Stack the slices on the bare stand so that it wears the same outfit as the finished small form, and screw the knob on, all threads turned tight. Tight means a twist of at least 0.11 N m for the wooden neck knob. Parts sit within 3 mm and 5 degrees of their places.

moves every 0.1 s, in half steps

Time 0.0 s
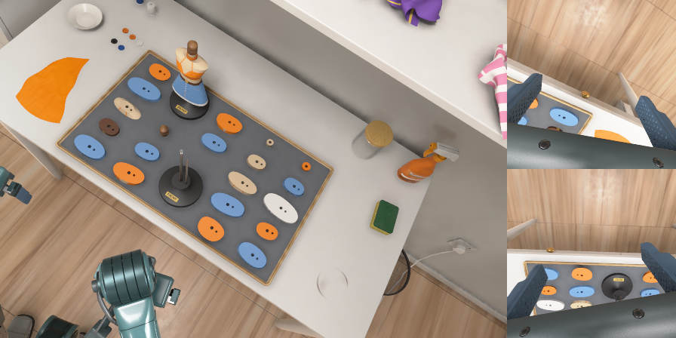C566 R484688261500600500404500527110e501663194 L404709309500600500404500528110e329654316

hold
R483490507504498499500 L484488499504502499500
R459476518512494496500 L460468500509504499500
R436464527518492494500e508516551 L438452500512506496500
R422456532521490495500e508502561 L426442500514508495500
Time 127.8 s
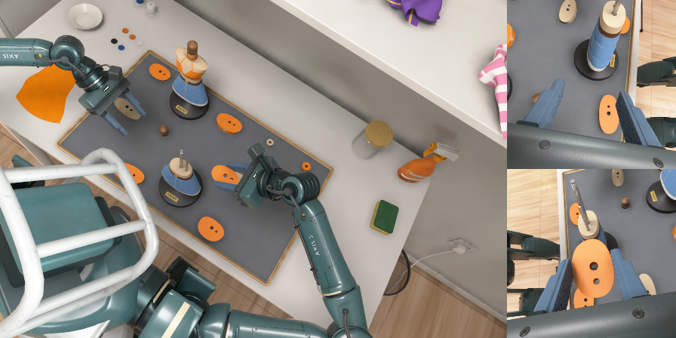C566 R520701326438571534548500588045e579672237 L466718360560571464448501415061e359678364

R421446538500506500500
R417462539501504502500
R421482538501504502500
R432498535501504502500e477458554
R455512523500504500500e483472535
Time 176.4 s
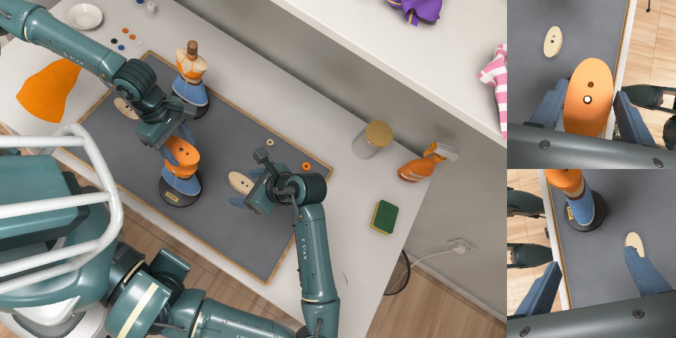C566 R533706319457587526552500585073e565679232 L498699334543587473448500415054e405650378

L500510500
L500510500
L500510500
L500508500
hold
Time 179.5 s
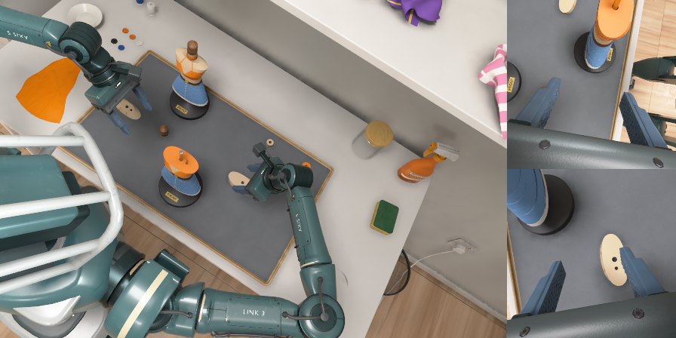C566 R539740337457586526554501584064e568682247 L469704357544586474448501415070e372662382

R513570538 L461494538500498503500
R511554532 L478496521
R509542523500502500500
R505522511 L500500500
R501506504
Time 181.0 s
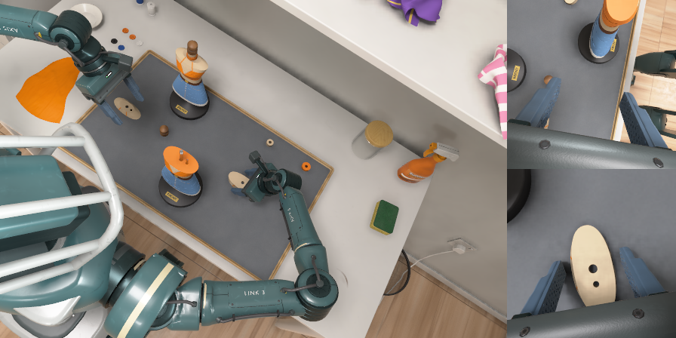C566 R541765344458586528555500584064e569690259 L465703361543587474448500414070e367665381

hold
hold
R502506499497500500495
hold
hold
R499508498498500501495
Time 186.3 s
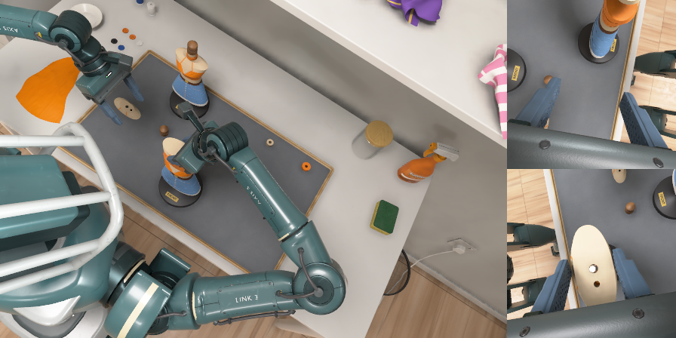C566 R495702338458587526553500585049e561659262 L465703361543587474448500414070e367664381

hold
R500512500e499498496
R500524500
R500530500
R500530500
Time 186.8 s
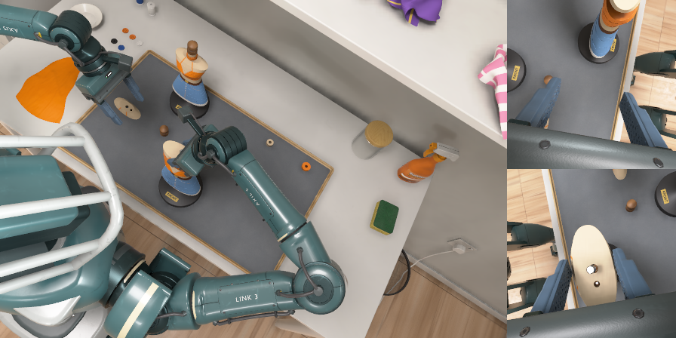C566 R495707338458587526553500585049e562660262 L465703361543587474448500414070e367665381

R500528500
R500522500
R500512500
hold
hold
R500500500500500500517
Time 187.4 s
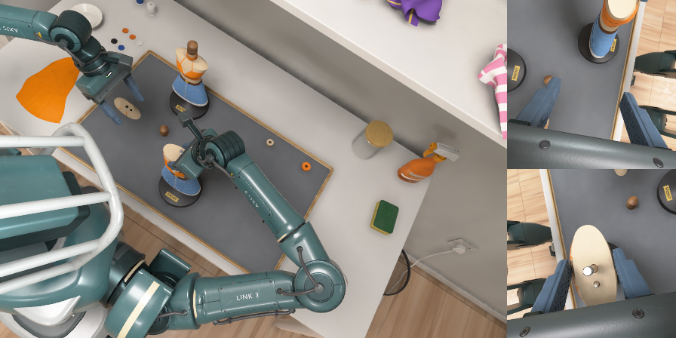C566 R495711338458587526553500585049e562662262 L465703361543587474448500414070e367665381

hold
hold
hold
hold
hold
R524488485 L493526520500502500495
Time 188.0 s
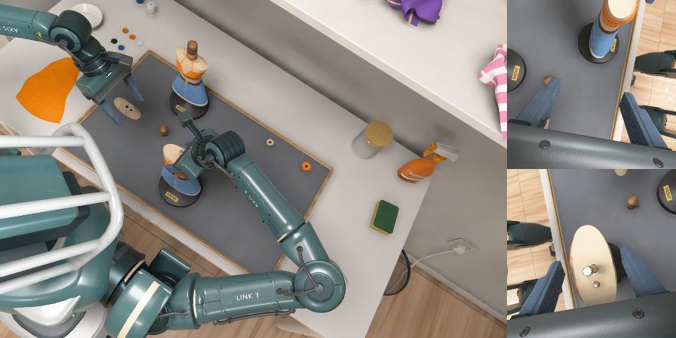C566 R495711338458587526553500585066e562662262 L465703361543587474448500414070e367665381

R549476469 L486556542500504500500e484528505
R566470462 L483576557500506500495e479538505
R574472458 L479582563e482542506
R581478458 L476586565500504500500e485546506
R589482459 L477586567500506500500e489540505
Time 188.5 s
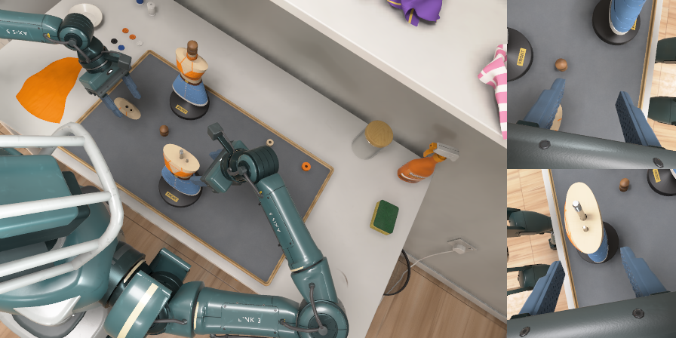C566 R512704328458587527553500585066e565669245 L460722376542586472445500417060e362675382

R589486462500498500500 L477586567500506500500
R584488466 L478586565500506500500
R569492472 L479584563503504500497
R552494479 L481578559503504500500
R529496489 L484562549
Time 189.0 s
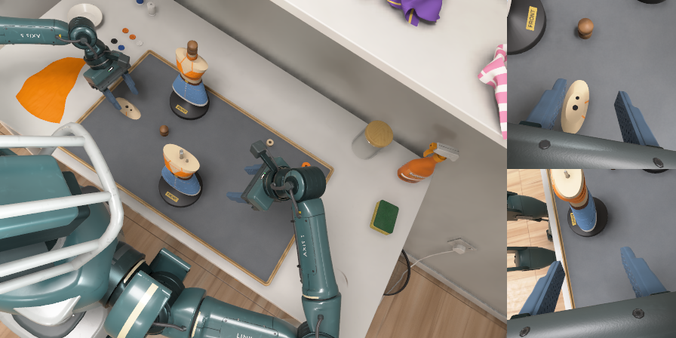C566 R532701320457586526552500585066e565677234 L455744393541586470441500420057e362685384

L487546537500502500500
L493524520
hold
hold
hold
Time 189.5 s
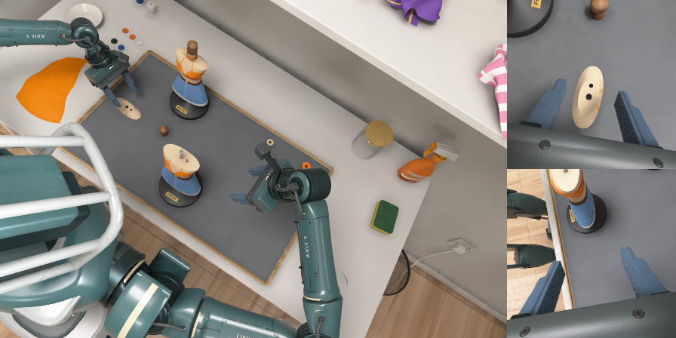C566 R533701319457587526552500585066e565677234 L453751398540586470440500420057e363687385

hold
hold
L500526497
L501550494500502500500e508510504
L501558494
L500548497
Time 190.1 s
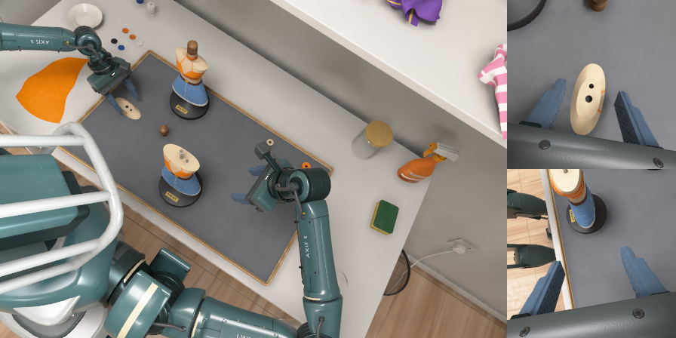C566 R533701319457587526552500585066e565677234 L453759397540586469439500421057e364689385

L499540498
L500528500
L500516500
hold
hold
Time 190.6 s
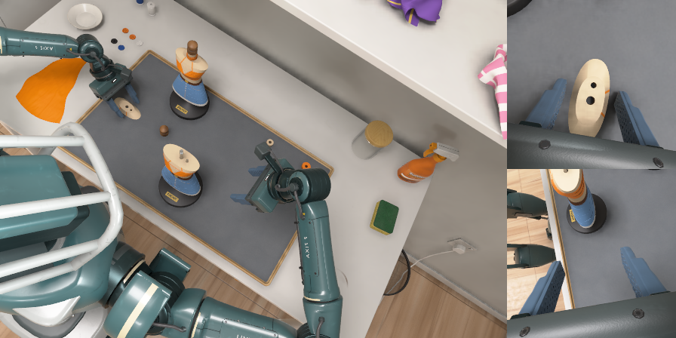C566 R533701319457587526552500585066e565677234 L453764397540586469439500421057e365692386

L500506500501500502495
hold
L500508500500500500495
hold
L500508500500500500495
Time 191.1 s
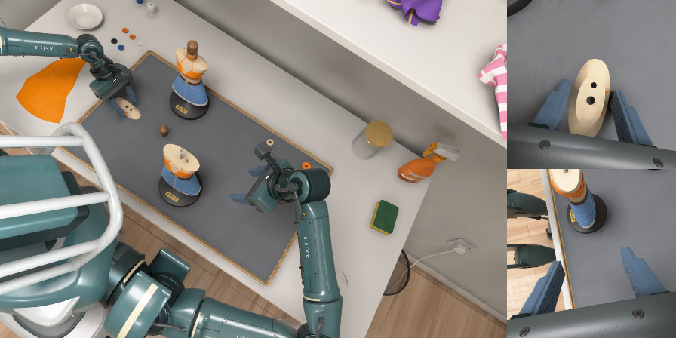C566 R533701319457587526552500585066e565677234 L453764397540586469439500421045e365692386

hold
L500508500500500500495
hold
hold
L500474497
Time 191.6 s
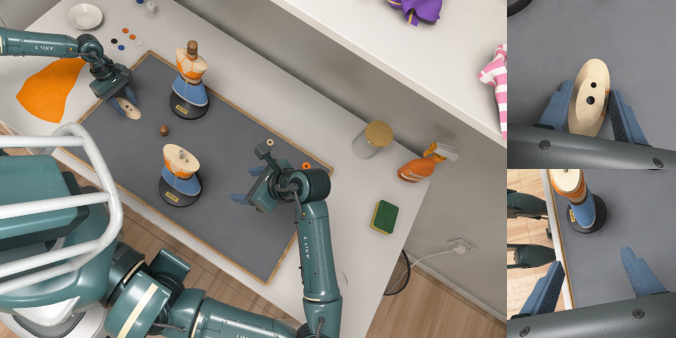C566 R533701319457587526552500585066e565677234 L453764397540586469439500421042e365692386

L504440492501500502495
L517414480
L527410466500498500500e500460497
L536412454e510460500
L541416445498498501500e516460501
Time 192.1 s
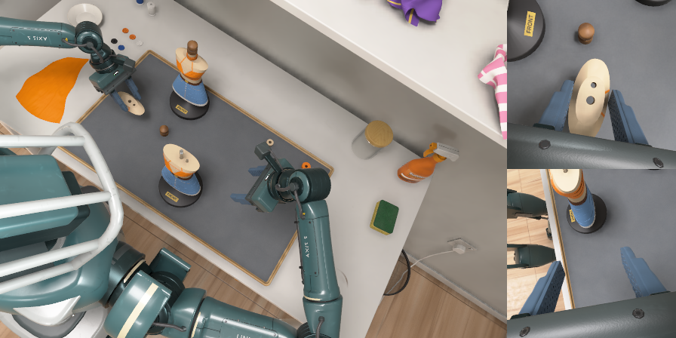C566 R533701319457587526552500585066e565677234 L459742388540587470440500420042e365684385

L543416441500498500500e521460502
L543418441499496498500e523460501
L545416443e527456500
R500502500 L545418443
L543416441500498500500
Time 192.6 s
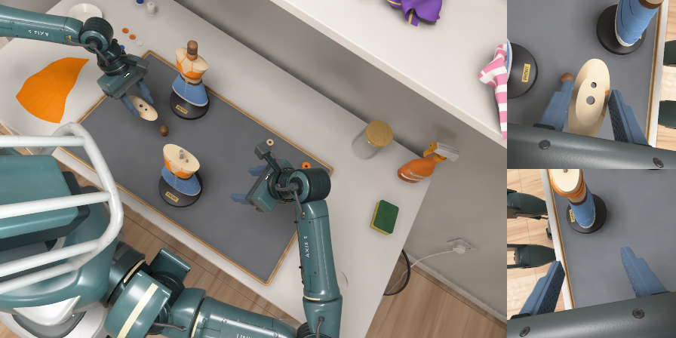C566 R533701319457587526552500585066e565677234 L471720373541587471442500418042e372672385

L543418441500496500500
L545420440
L548424437499496498500
L552428435e553444484
L552434432500498500500
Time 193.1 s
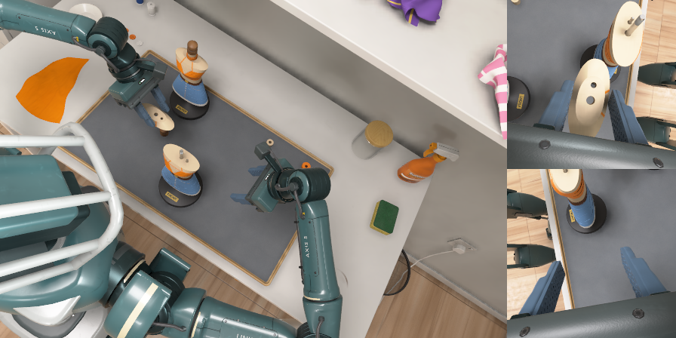C566 R533701319457587526552500585066e565677234 L483700356542587473445500417042e384659383

L556446424500496500500
L558462420
L557482426499496498500
L550498436499496498500
L532512456e537482483
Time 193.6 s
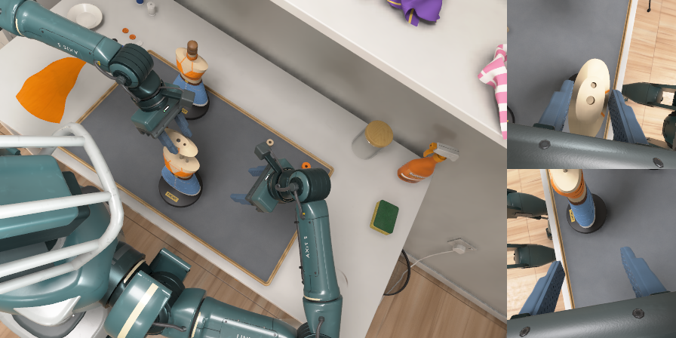C566 R533701319457587526552500585066e565677234 L498694337543587474448500415042e402648377

L516522478
L504518492
hold
hold
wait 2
L498500501
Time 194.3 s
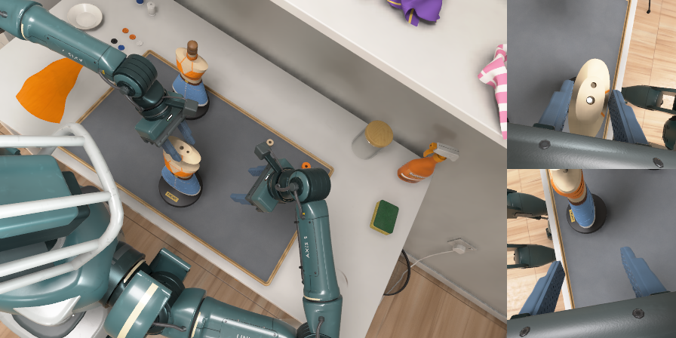C566 R533701319457587526552500585066e565677234 L499696335543586474448500415042e404647376

L498502501
L500508500
L500510500
L500510500
L500510500
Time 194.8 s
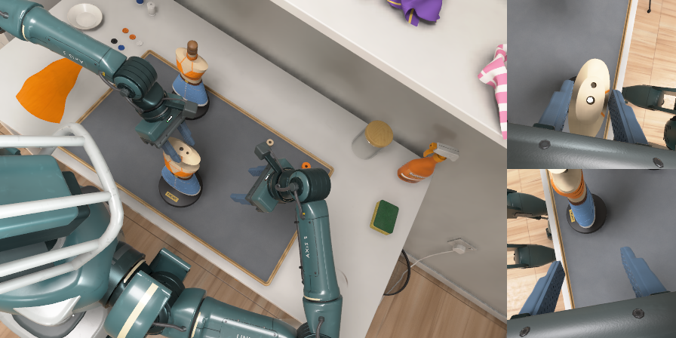C566 R533701319457587526552500585066e565677234 L499698335543586474448500415042e404648376

L500510500
L500510500
L500510500
L500510500
L500510500
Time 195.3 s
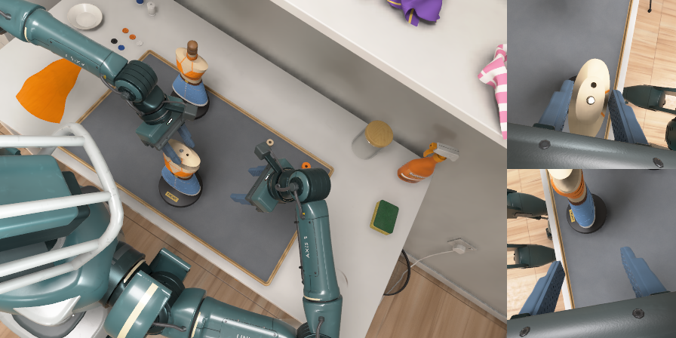C566 R533701319457587526552500585066e565677234 L499701335543586474448500415042e405649377

L500508500
hold
hold
hold
L500514500
L499526498
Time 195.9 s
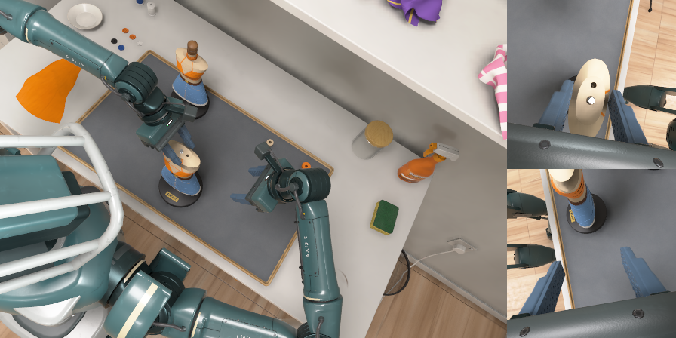C566 R533701319457587526552500585066e565677234 L499703335543586474448500415042e405649377

L499530498
L500526500
L500516500
hold
hold
L500502500501500502517
